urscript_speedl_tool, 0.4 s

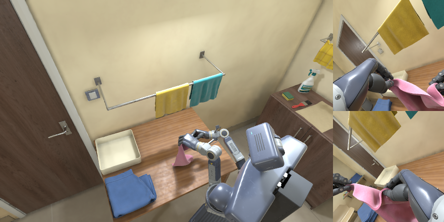R 168 1131 811, -78 18 -61, -62 0 79, 0, tips 17 42 125, 21 54 127, 4 50 127, -13 47 121, -28 49 109. L 102 1031 731, -45 81 38, 63 59 -51, 1, tips 16 -38 124, 22 -53 126, 4 -54 126, -12 -47 122, -28 -49 109. Base. Camera 2159, 0 72 70, 100 0 0

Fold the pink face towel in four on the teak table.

speedl(in_tool([0.023, 0.016, -0.018, 0.02, 0.00, 0.00]), a=5) # right
rq_move(255) # right
set_thumb([0.000, 0.000, 0.000]) # right
set_index([0.000, 0.000, 0.000]) # right
set_middle([0.000, 0.000, 0.000]) # right
set_ring([0.000, 0.000, 0.000]) # right
set_little([0.000, 0.000, 0.000]) # right
speedl(in_tool([0.000, 0.000, 0.000, 0.00, 0.00, 0.00]), a=5) # left
rq_move(255) # left
set_thumb([0.000, 0.000, 0.000]) # left
set_index([0.000, 0.000, 0.000]) # left
set_middle([0.000, 0.000, 0.000]) # left
set_ring([0.000, 0.000, 0.000]) # left
set_little([0.000, 0.000, 0.000]) # left
set_base([0.000, 0.000, 0.000])
